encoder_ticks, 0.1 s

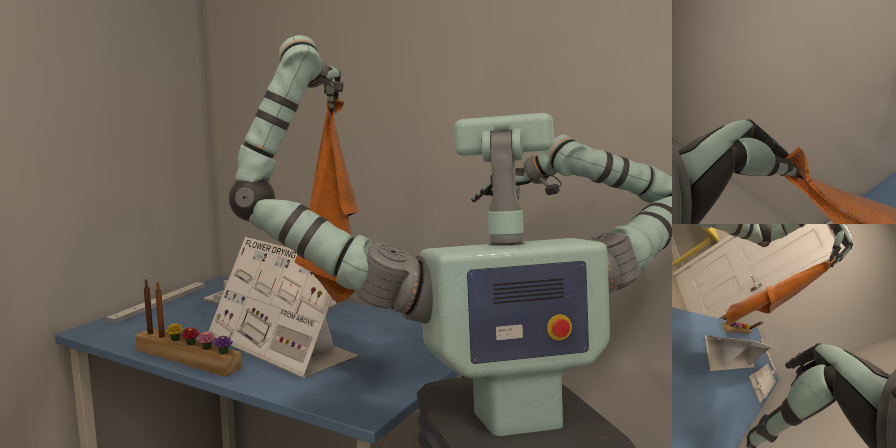R joints 89 86 -28 137 117 -69 39, 367 -109 417, 42 18 -89, 39 85 36, 60, tips 13 -11 103, 13 88 104, 5 36 63. L joints 115 82 -21 92 135 -115 52, 388 265 667, 54 -18 -82, -66 51 -55, 0, tips 12 -35 106, 13 -48 107, 5 -38 52. Torso joints 221. Base. Camera -1205 565 746, 96 -18 -21, -19 -98 -2
3056,3022,1726,3609,3379,1259,2497,60,13,-11,103,13,88,104,5,36,63,3353,2981,1813,3093,3579,742,2639,0,12,-35,106,13,-48,107,5,-38,52,221,0,0,2048

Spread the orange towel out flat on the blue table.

3056,3022,1726,3609,3379,1259,2498,60,13,-10,103,13,89,104,5,36,63,3354,2981,1813,3093,3579,742,2639,0,15,-61,95,18,-20,94,5,-38,52,221,0,0,2048
